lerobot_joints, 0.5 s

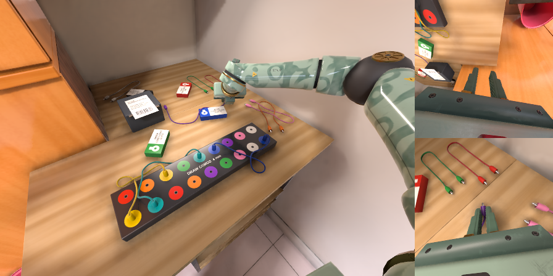R joints 113 40 -107 84 -145 72 56, 740 -295 16, 61 -20 -77, -30 -95 1, 11. L joints 114 72 -64 142 129 -120 110, 452 273 168, 50 -1 -87, 0 100 0, 26. Torso joints 153. Base. Head -20 47. Camera 232 -27 383, 64 -24 -73, -34 -94 0
{"right_j1.pos": 113.2, "right_j2.pos": 40.4, "right_j3.pos": -107.3, "right_j4.pos": 84.5, "right_j5.pos": -144.7, "right_j6.pos": 71.8, "right_j7.pos": 55.8, "right_grip.pos": 10, "left_j1.pos": 113.9, "left_j2.pos": 71.8, "left_j3.pos": -64.1, "left_j4.pos": 142.5, "left_j5.pos": 128.9, "left_j6.pos": -120.2, "left_j7.pos": 109.8, "left_grip.pos": 23, "t1.pos": 152.9, "forward.pos": 0.0, "left.pos": 0.0, "turn_left.pos": 0.0, "pan.pos": -20.1, "tilt.pos": 46.8}

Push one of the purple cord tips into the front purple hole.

{"right_j1.pos": 118.5, "right_j2.pos": 42.5, "right_j3.pos": -106.4, "right_j4.pos": 89.3, "right_j5.pos": -140.4, "right_j6.pos": 76.6, "right_j7.pos": 50.0, "right_grip.pos": 0, "left_j1.pos": 114.0, "left_j2.pos": 71.8, "left_j3.pos": -64.1, "left_j4.pos": 142.5, "left_j5.pos": 128.9, "left_j6.pos": -120.2, "left_j7.pos": 109.8, "left_grip.pos": 23, "t1.pos": 153.0, "forward.pos": 0.0, "left.pos": -0.1, "turn_left.pos": 0.0, "pan.pos": -20.1, "tilt.pos": 46.8}
